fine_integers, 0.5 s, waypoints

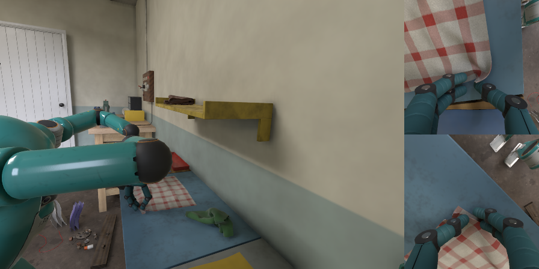R 419 -24 21, 10 0 -100, -71 71 -7, 11, tips 0 -13 145, 12 10 146, -12 21 146. L 442 248 23, 9 0 -100, -96 27 -9, 10, tips 0 12 145, 12 -15 147, -12 -15 146. Base. Camera 335 -725 427, 42 89 -18, 91 -42 4
41945,-2426,2105,-11714,28199,-610,1069,0,-1259,14460,1151,979,14640,-1151,2061,14581,44174,24780,2280,-18542,24491,-868,993,0,1199,14503,1151,-1540,14653,-1152,-1470,14618,0,0,0

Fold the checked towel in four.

43292,-2395,4481,-13297,27642,-524,4789,0,-3319,14537,1152,3224,14654,-1151,3212,14632,45224,24460,4633,-19073,24232,-773,4850,0,3385,14531,1151,-3234,14631,-1152,-3126,14660,0,-1,0
